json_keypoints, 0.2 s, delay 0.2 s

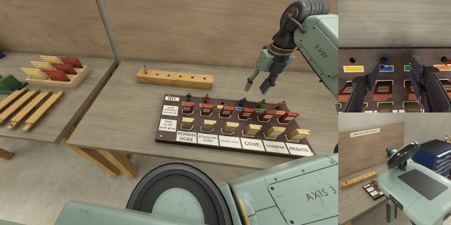R 690 -288 124, 1 -4 -100, 2 -100 4, 53. Base. Head 9 52. Camera 231 11 472, 61 9 -78, 15 -99 0
{"arm": {"points": [689.1, -283.4, 244.1, 689.4, -251.7, 122.8, 690.9, -324.3, 125.5]}, "base": [0.0, 0.0, 0.000], "head": [0.150, 0.900]}

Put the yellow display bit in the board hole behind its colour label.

{"arm": {"points": [721.0, -161.8, 243.0, 721.0, -129.3, 122.0, 722.6, -201.9, 124.3]}}
